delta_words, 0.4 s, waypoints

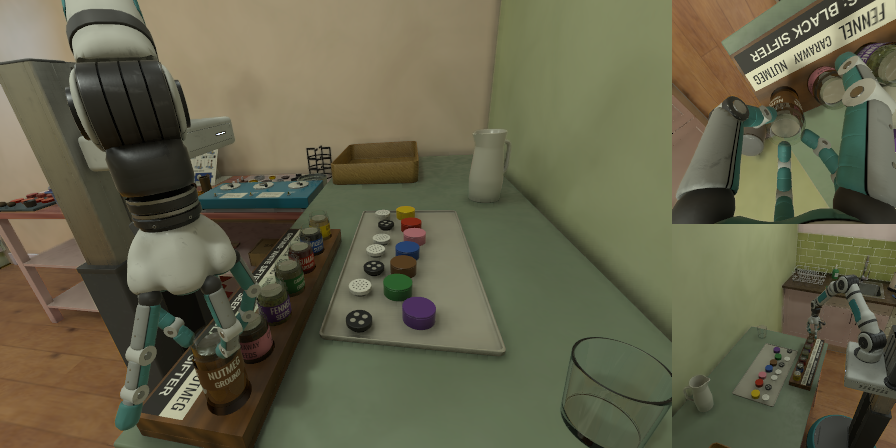R -172 250 276, 0 100 0, 100 0 -5, 40, tips 0 -27 144, 89 -29 145, 18 24 145, -16 22 145, -97 -32 142. Base. Camera 390, -4 40 92, 100 9 0

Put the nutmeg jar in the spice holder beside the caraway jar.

R left 2 down 18 near 1 tipaway 0 close 15t500523487i500500500m487481489r511484490l497499498
